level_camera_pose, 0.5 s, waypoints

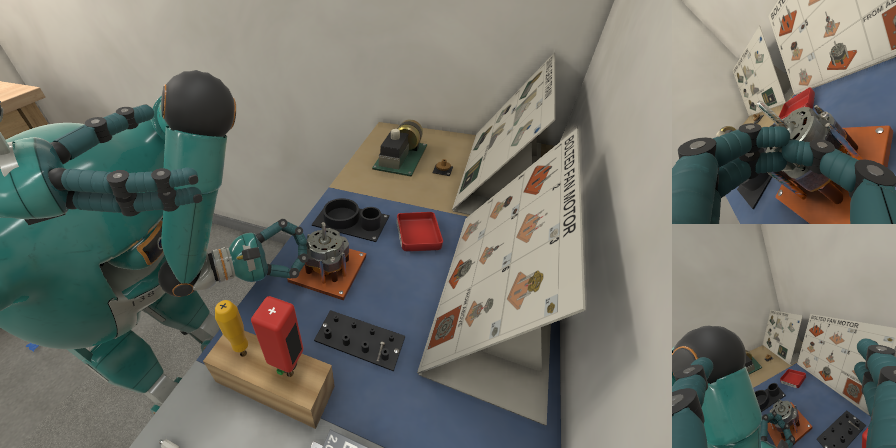R -196 174 334, 82 9 57, 55 16 -82, 126, tips 0 -75 146, 12 74 147, -12 74 147. L -88 488 507, 91 11 40, 22 70 -68, 0, tips 0 7 128, 12 -4 130, -12 -5 130. Base. Camera 1387, -4 66 75, 100 6 0
R451544334582509557555516418126t500500500i500500500m500500500 L478622377591511540522570432000t500500500i500500500m500500500 B500500500

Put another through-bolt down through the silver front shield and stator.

L478623377t500498499m500502499
